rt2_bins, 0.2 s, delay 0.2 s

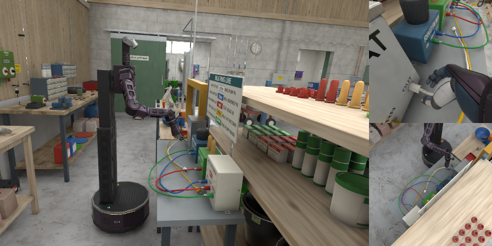R 494 -336 931, 56 35 -75, 0 -90 -43, 26, tips 12 20 104, 20 59 105, 5 59 105, -8 34 55, -18 33 49. Base. Camera 288 -1877 1431, 13 96 -24, 99 -12 6

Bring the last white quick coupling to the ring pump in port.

0 122 128 132 111 130 150 167 128 128 128 128 128 128 128 128 128 128 128 128 128 128 128 128 128 128
